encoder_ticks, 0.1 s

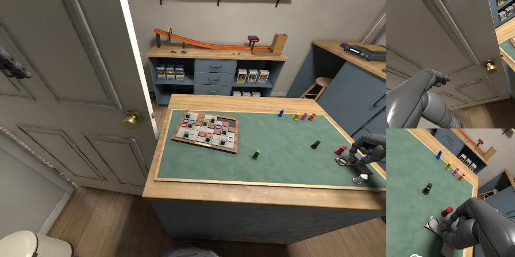R joints 113 112 -103 96 87 -58 -5, 329 -635 904, -1 0 -100, 98 -18 -1, 6, tips 15 32 125, 16 62 125, 6 43 74, -10 40 66, -21 39 59. L joints 119 65 -65 107 -92 104 -140, 425 322 1191, 0 0 -100, -100 0 0, 96, tips 15 12 123, 21 -106 124, 4 -106 125, -13 -107 122, -28 -104 102. Torso joints 240. Base. Camera 119 -13 1331, 71 -10 -70, -13 -99 1
3329,3319,878,3146,3039,1392,1991,6,15,32,125,16,62,125,6,43,74,-10,40,66,-21,39,59,3398,2788,1309,3262,1002,3227,458,96,15,12,123,21,-106,124,4,-106,125,-13,-107,122,-28,-104,102,240,0,0,2048

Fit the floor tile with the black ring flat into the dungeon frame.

3328,3320,874,3146,3039,1398,1990,0,15,38,124,16,57,125,6,43,73,-10,40,65,-21,40,59,3398,2788,1309,3262,1002,3227,458,96,15,12,123,21,-106,124,4,-106,125,-13,-107,122,-28,-104,102,240,0,0,2048
